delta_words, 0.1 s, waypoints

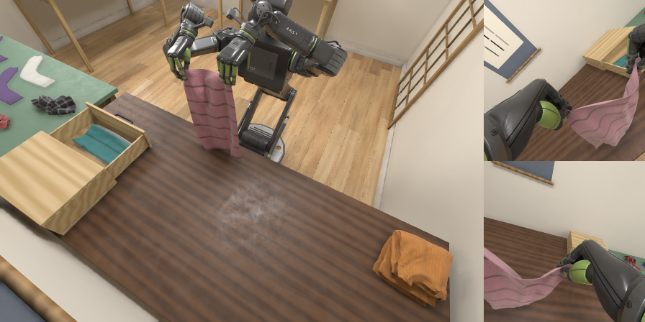R -196 520 743, 13 91 -39, -67 -21 -71, 0, tips 13 50 123, 23 52 126, 2 54 127, -12 47 121, -28 49 110. L -36 460 646, -14 98 -16, 66 21 73, 0, tips 14 -41 121, 21 -47 125, 4 -45 125, -13 -46 122, -27 -48 109. Base. Camera 886, 4 83 56, 100 -5 0

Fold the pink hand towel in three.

R right 21 up 38 near 10 tipaway 4 ccw 11 tipleft 10t509536477i495475487m503485492l500500500 L right 34 up 4 near 12 tipnear 1 cw 1t506470483i496522487m501510494r500499500l500499500 B500500500
